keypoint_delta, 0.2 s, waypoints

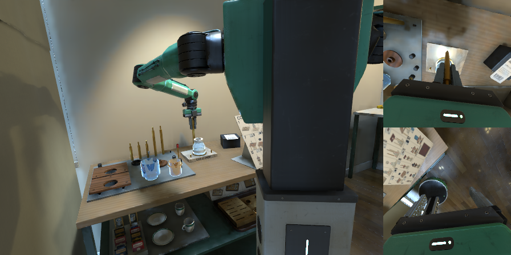R 691 -10 961, 0 100 0, 99 0 -16, 110. L -12 283 1254, -1 100 -1, 93 1 38, 15. Base. Camera 461, -2 22 98, 100 7 0

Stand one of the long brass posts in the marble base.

R500500500499500500499500500 L500523499487499497515499508 B500500500
